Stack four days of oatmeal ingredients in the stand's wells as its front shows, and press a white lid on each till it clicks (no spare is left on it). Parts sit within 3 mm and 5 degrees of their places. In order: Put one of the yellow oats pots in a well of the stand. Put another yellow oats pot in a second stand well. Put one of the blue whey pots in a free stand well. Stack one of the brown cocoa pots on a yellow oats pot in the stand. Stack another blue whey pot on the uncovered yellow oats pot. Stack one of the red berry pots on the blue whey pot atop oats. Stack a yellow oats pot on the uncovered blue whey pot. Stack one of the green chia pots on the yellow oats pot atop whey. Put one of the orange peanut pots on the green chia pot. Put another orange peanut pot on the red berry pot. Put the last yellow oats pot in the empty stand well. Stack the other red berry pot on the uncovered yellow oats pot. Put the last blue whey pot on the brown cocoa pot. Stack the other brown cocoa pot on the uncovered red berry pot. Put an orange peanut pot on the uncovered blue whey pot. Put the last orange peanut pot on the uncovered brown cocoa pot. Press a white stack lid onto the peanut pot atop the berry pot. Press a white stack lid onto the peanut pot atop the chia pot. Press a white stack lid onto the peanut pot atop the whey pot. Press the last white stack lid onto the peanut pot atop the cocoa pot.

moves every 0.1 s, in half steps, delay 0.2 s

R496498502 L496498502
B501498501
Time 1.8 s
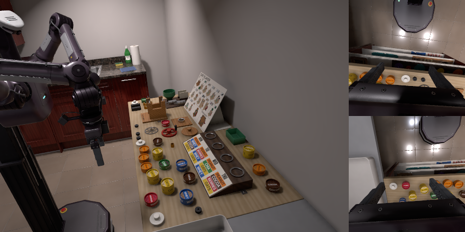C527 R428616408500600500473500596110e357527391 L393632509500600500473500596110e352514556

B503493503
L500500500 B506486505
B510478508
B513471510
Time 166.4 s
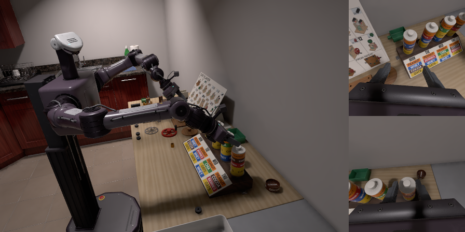C527 R552630436575564519524500403041e425586410 L505626527562576482472500404080e432574607

R441580480
R446580482
R454572486
R462558488
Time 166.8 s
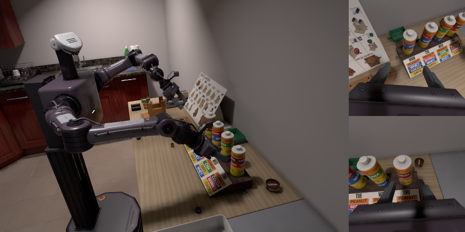C527 R540644431575564519524500403063e416591401 L505626526562576482472500404080e432574607

R473542492
R483526495
R492510501
hold
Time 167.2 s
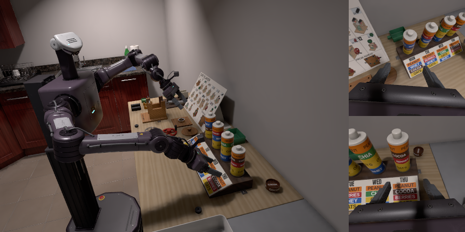C527 R533656429575564519524500403079e410596396 L505626526562576482472500404080e432574607

hold
hold
hold
R499496502
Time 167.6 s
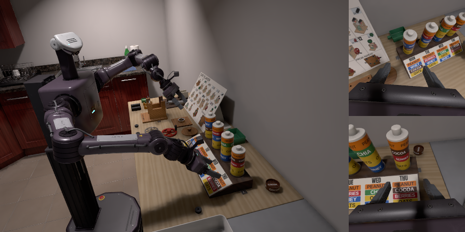C527 R533657429575564519524500403079e409596396 L505626526562576482472500404080e432574607

hold
hold
R499498502
hold
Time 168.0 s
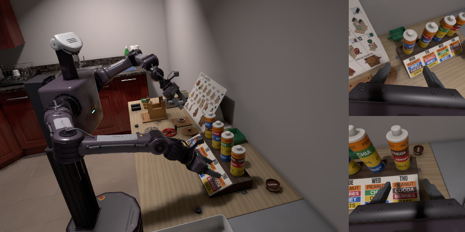C527 R533657429575564519524500403079e409596396 L505626526562576482472500404080e432574607

done
